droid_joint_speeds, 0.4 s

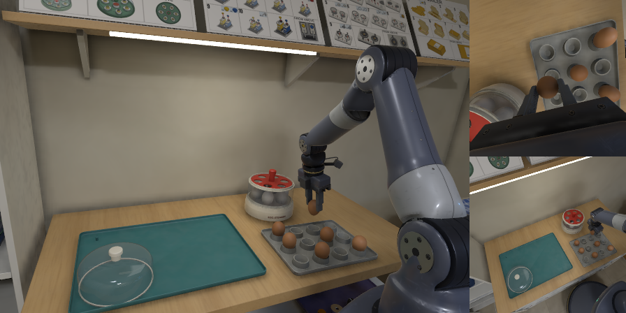R joints 24 44 83 -15 51 88, 492 -239 106, -4 -20 -98, -98 22 0, 41. Torso joints 572. Base. Camera -58 563 540, 75 -60 -29, -61 -79 7

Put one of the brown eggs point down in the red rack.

[-0.12, 0.00, -0.57, 0.11, 0.45, -0.63, 0.67, 0.000, 0.000, 0.000, 0.000]
